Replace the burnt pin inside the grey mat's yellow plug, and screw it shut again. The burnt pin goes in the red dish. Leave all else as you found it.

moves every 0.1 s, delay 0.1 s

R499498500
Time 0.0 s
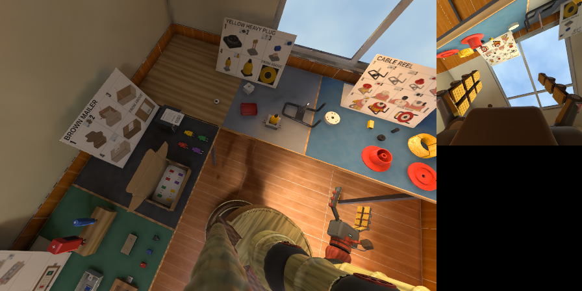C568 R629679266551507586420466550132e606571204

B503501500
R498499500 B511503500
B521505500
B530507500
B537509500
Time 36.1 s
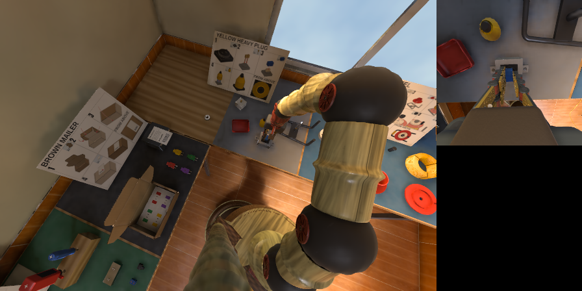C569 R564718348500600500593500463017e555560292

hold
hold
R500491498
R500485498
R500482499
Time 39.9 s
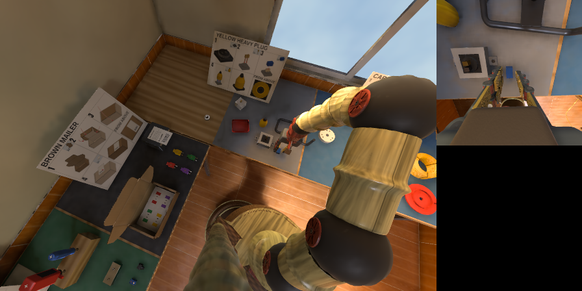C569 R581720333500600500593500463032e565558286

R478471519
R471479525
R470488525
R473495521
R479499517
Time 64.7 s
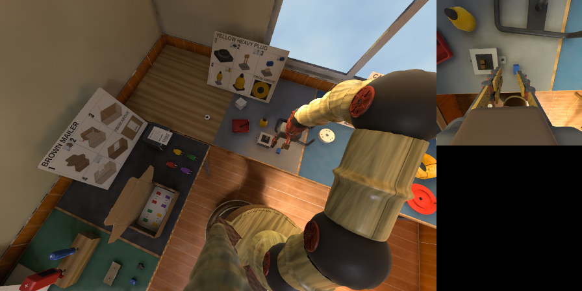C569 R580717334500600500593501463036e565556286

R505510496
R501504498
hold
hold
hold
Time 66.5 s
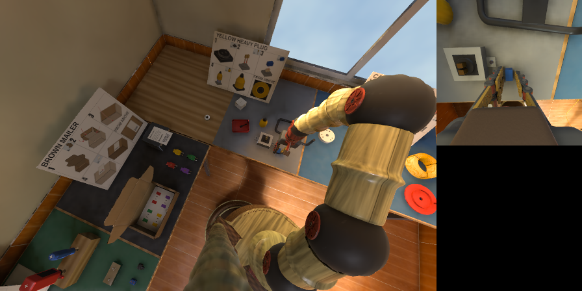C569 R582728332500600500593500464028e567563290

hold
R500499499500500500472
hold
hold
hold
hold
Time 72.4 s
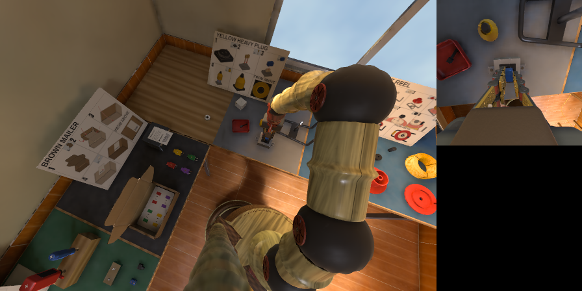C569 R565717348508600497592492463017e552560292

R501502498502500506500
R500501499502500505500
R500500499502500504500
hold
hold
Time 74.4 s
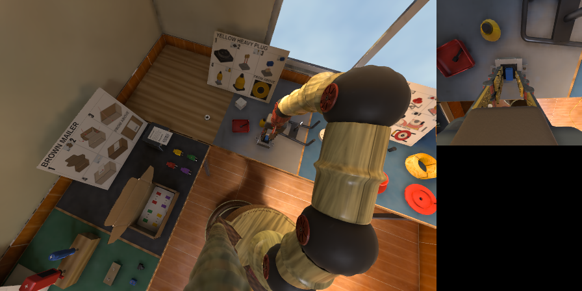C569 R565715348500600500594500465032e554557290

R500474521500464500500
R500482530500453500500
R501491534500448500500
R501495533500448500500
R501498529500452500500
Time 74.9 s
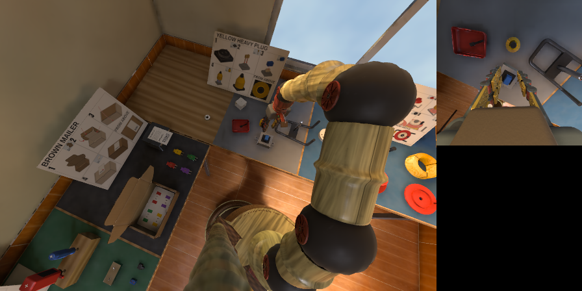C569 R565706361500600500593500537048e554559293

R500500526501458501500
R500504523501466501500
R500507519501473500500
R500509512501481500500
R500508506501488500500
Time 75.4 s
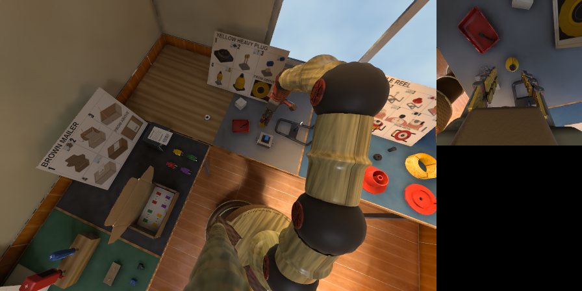C569 R565709374500600499553501585060e554566299

R501504502
hold
R500498498
hold
hold
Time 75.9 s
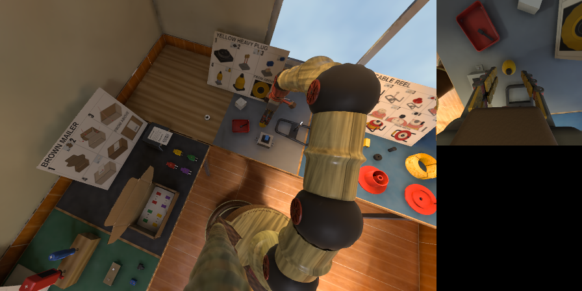C569 R565711375500600500547500588060e554567300

hold
hold
R500504499500500500493
R500511499
R499519499
R499521499
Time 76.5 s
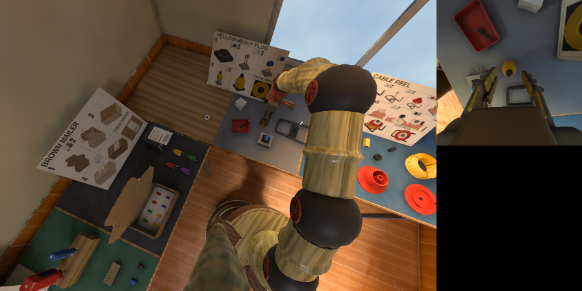C569 R565715375500600500547500588059e554570302

R500520499
R500515499
R500513499
R500513498
R500512498
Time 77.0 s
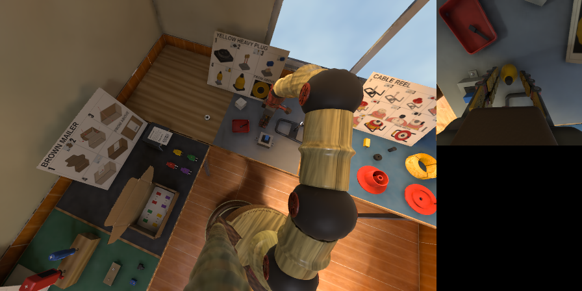C569 R565725375500600500547500588053e555576306

R500509498
R500504499
hold
hold
R500498498500500500460
R500498498500500500460
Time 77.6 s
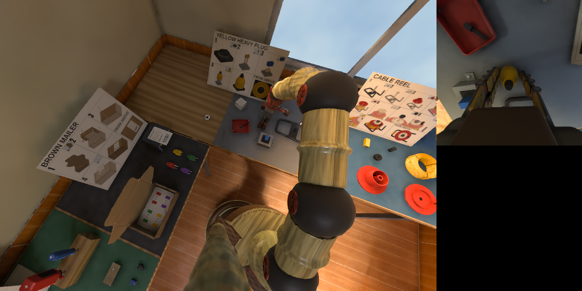C569 R565728375500600500547500588053e555578307

R500498499500500500460
hold
R500498499500500500460
R500498499500500500460
R500498499501500500490
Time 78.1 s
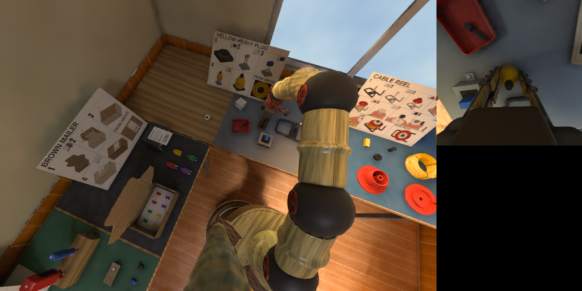C569 R565728375500600500547500588042e555578307

R500498498501500500490
R500498498500500500490
hold
hold
hold
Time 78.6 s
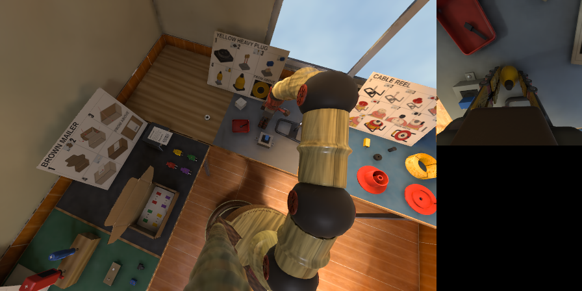C569 R565728375500600500547500588042e555578307

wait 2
R500492499
R500486498500499500500
R500476497501493500500
R500471493502485499500
R500468486503473498500
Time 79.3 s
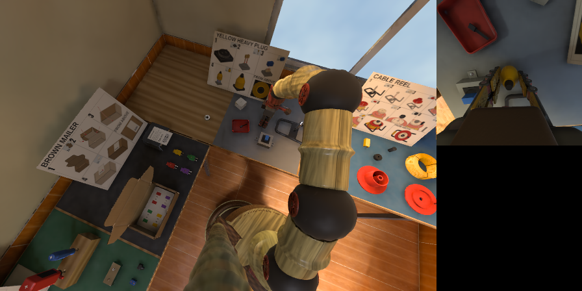C569 R565722374500600501541499591042e554572303

R499471477503462497500
R499477470503455496500
R500482468504453495500
R500488467503454495500
R499491469502456494500
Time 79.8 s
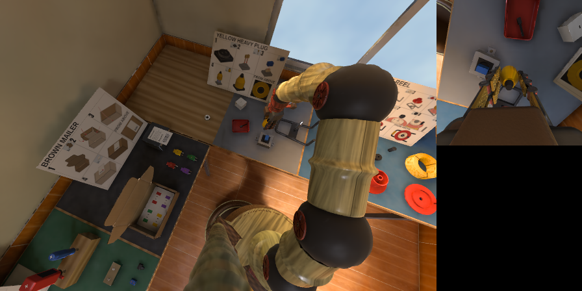C569 R565710362504599509471492595042e553557290

R499495470502461494500
R499497472502467494500
R499499473501474495500
R499501477500480496500
R500504485500488498500
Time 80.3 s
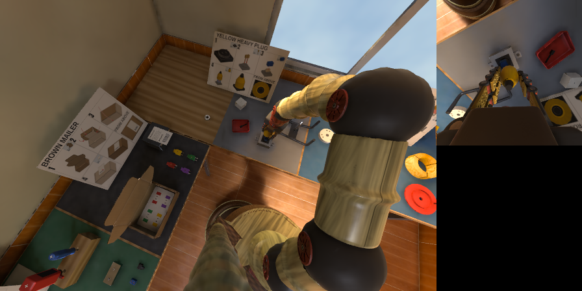C569 R564709349506599516421495562042e551552282

R500506493500494499500
R500504498
hold
hold
hold
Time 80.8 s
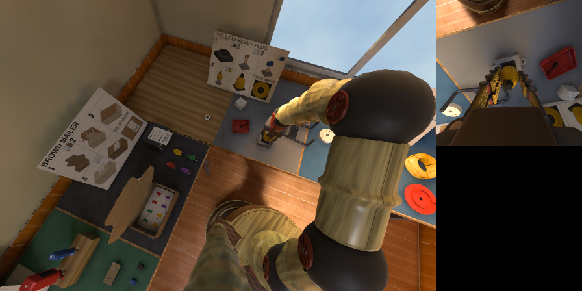C569 R564712346507599516416497555042e552552282

hold
hold
R500501498
R500503498
R500504498
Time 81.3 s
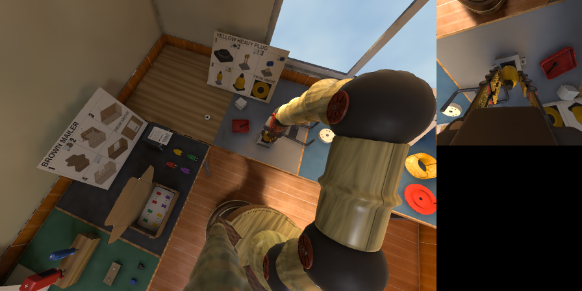C569 R564712346507599516416497555042e552553283

R501503500
R501502501
R502500502
R501501501
R501502500
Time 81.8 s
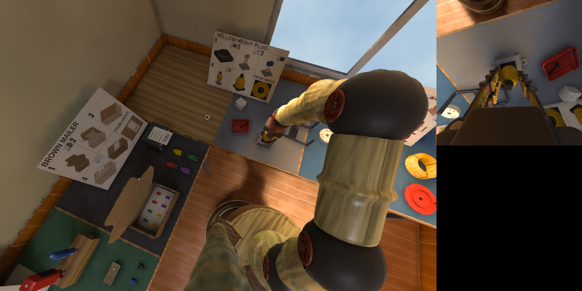C569 R564714347507599516416497555042e552554285

R500504499497500501500
R500503499493500503500
R500503500491500504500
R501503501492500504500
R500504500493500503500
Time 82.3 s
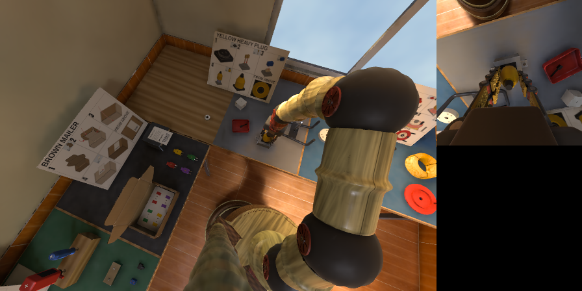C569 R564717347503600506417499555042e554558290

R500504500495500502500
R500502499497500501500
R500500499
hold
hold
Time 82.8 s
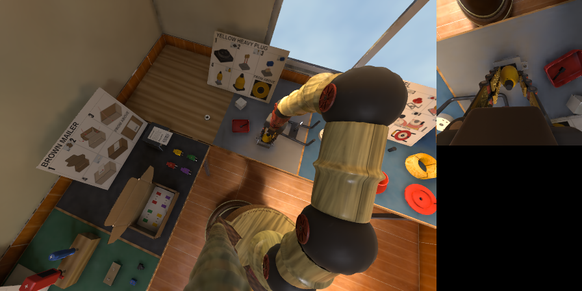C569 R564718348500600500417500555042e555560292

R500499498500511500500
R500499499500524500500
R500499498500538500500
R500499498500548500500
R500499498500554500500
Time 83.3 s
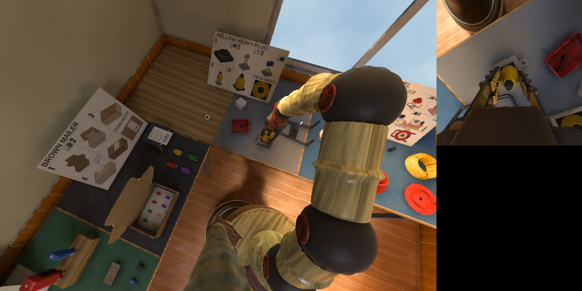C569 R564718348500600500444500583042e555560292

R500499498500556500500
R500499498500556500500
R500499498500555500500
R500499498500555500500
R500499498500555500500
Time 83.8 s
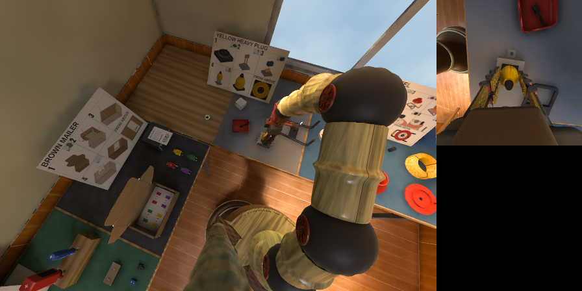C569 R564718348500600500538500593042e555560292

R500499498500556500500
R500499498500556500500
R500499498500555500500
R500499498500555500500
R500499498500556500500
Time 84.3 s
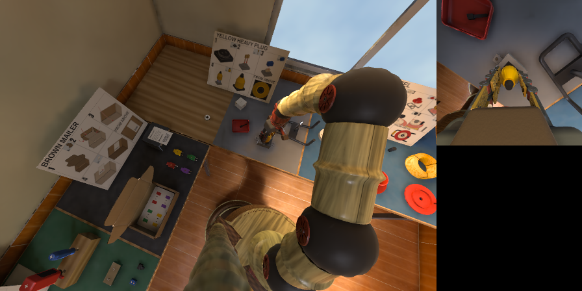C569 R565719348500600500598500520042e555561292

R500499498500556500500
R500499498500555500500
R500499498500555500500
R500499498500555500500
R500499498500556500500
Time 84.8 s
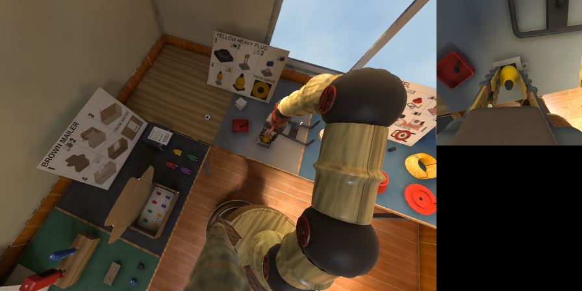C569 R565719348500600500571500429042e555561291

R500499498500556500500
R500499498500555500500
R500499499499555500500
R500499499499556500500
R500499498500556500500
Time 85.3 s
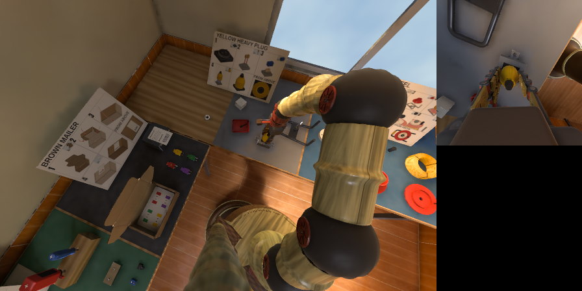C569 R565719348500600500480500402042e555561292

R500499498500555499500
R500499498500555500500
R500499499500554500500
R500499499500545500500
R500499499499533500510
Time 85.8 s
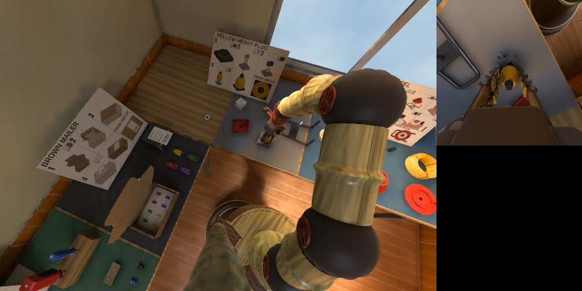C569 R565719348500600500408500461042e555561291

R500499499500518500500
hold
hold
hold
R500498499
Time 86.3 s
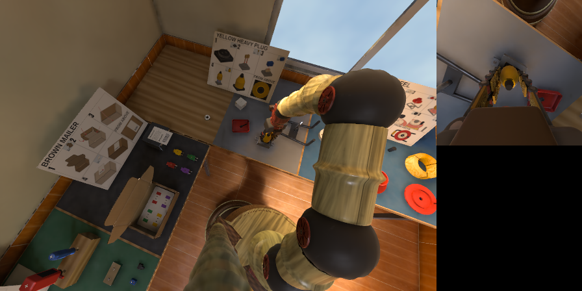C569 R564719348500600500402500482047e555561292

hold
hold
hold
hold
R500498499500489500500
R500498499500476500500
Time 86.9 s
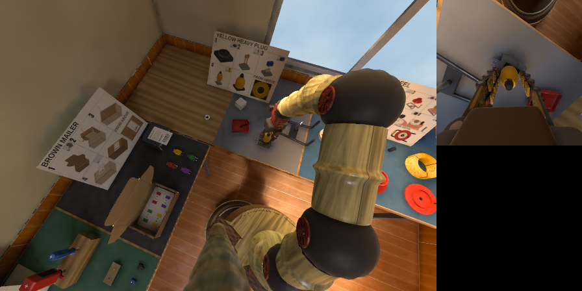C569 R564719348500600500402500481052e555561291

R500498499500462500500
R500498499500452500500
R500498499500446500500
R500498499500444501500
R500498498500444501500
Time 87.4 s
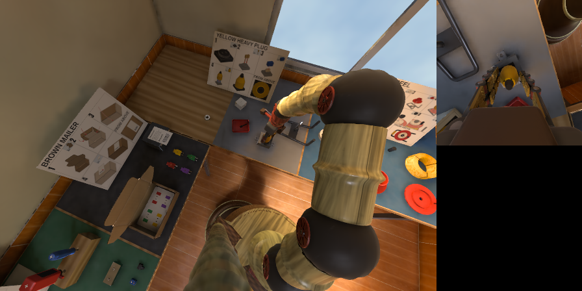C569 R564719348500600500443500418052e555561291

R501498498500445500500
R500498498500445500500
R500498499500445500500
R500499499500445500500
R500499499500445500500
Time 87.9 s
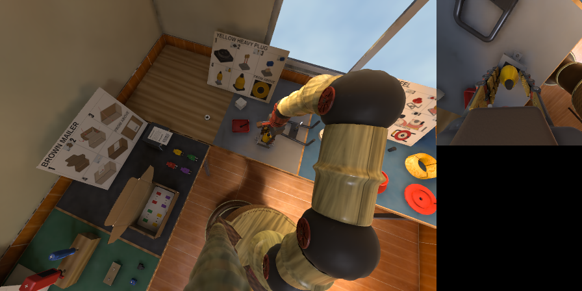C569 R564719348500600500537500407052e555561291

R500499499500444500500
R500498499500444500500
R500498498500445500500
R500498498500445500500
R500498498500445501500
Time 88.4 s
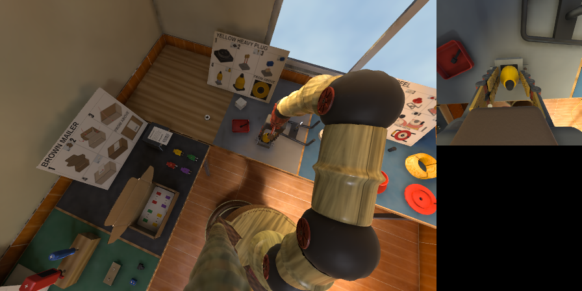C569 R564719348500600500598500480052e554561291

R501498499500445501500
R501499499500445500500
R500499499500444500500
R499498498500444500500
R500498498500445500500
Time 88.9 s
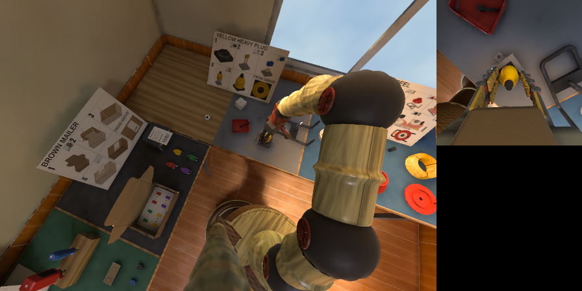C569 R564719348500600500571500571052e555561291

R500498498501445500500
R500499499501445500500
R500498499500445500500
R500498499500444500500
R500498499500444500500
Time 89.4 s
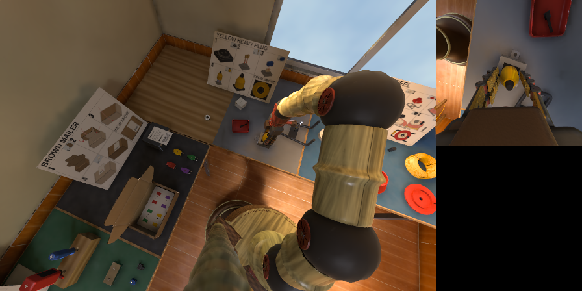C569 R564719348500600500481500598052e555561291

R500498498500447500460
R500498499500456500460
R500498499500467501460
R500499499500482501500
R500498499500494500460
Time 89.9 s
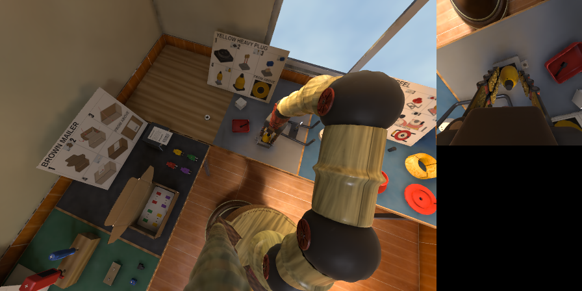C569 R564719348500600500418500557043e555562291

R500498499500499500490
R500498499500500500490
R500498498501500500490
hold
R500498498
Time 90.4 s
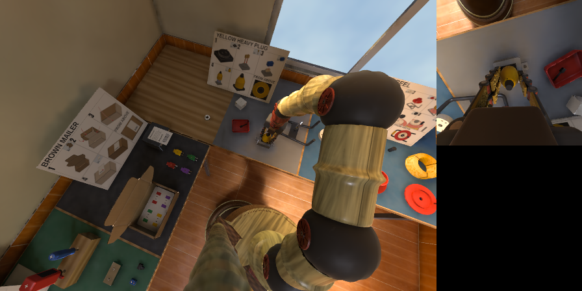C569 R564719348500600500416500555042e555561291

hold
hold
R500498499500511500500
R500498499500524500500
R500498499500539500500
R500498498500549500500
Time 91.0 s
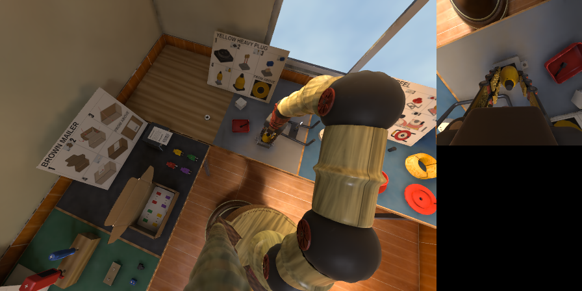C569 R564719348500600500430500572042e555561291

R500498498500554500500
R501498498500555500500
R501499498499555500500
R500498498499555500500
R500498499500556500500
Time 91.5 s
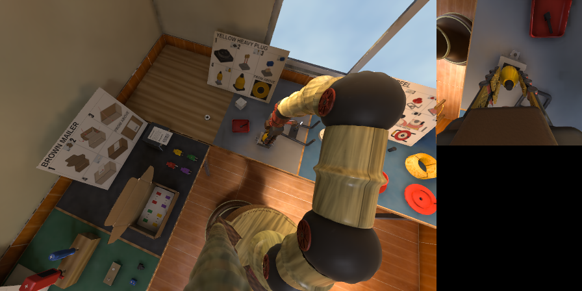C569 R565719348500600500519500598042e555562291

R500498498500556499500
R500498498500555500500
R500498498500555500500
R500498498500556500500
R500498498499556500500
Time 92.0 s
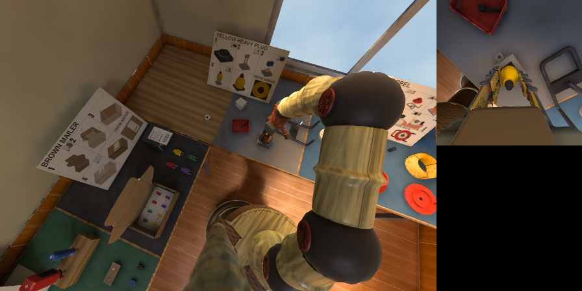C569 R564719348500600501592499539042e554561290

R500498498499555500500
R500498498500555500500
R500499498500556500500
R500499498500556500500
R500499498500555500500
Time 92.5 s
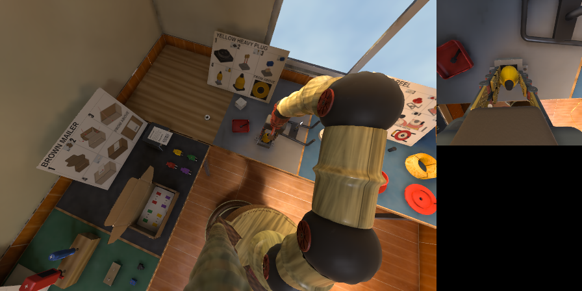C569 R565719348500600500583500444042e554562291

R499498498500555500500
R499498498500555500500
R499498498500556500500
R500498498500556500500
R500498499500555500500
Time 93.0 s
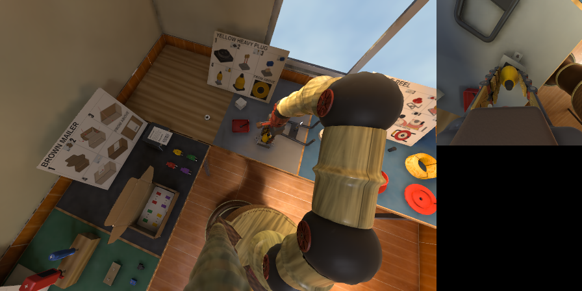C569 R564719348501600500499500400042e554562290

R500498499500555500500
R500498499500556500500
R500498498501556500500
R500498498501553500500
R500498499500544500500
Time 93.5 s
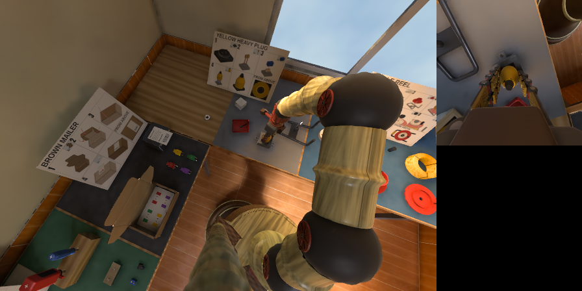C569 R564719348500600500417500445042e555562290

R500498499500533500510
R500498499500518500500
hold
R500498499500501500500
hold
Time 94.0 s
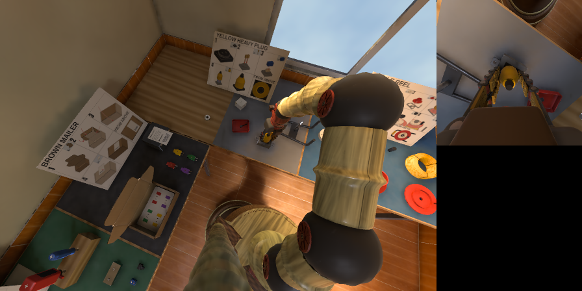C569 R565719348500600500402500482052e555562290

hold
hold
hold
R500498498500489500500
R500498498500476500500
R500498499500460500500
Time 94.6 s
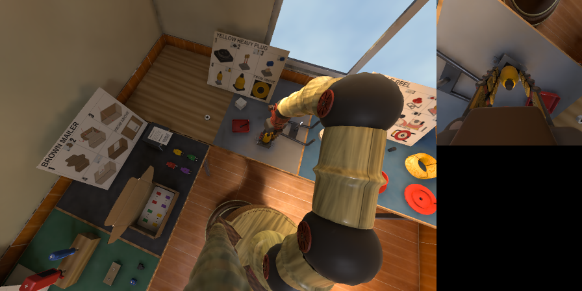C569 R564719348500600500406500467052e555562290

R500499499500450500500
R500499499500444500500
R500498498500443500500
R500498499500443500500
R500498498500443501500
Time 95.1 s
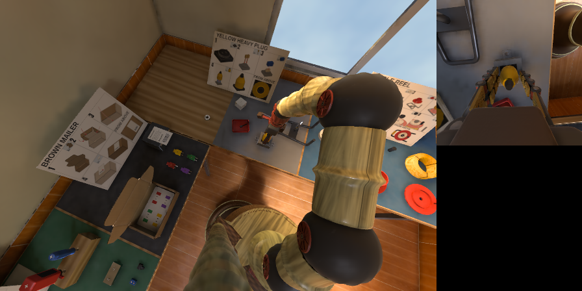C569 R564719348500600500473500404052e554562290

R500499499500443501500
R501498499500444500500
R500498499500444500500
R500498498500443500500
R500498498500443500500
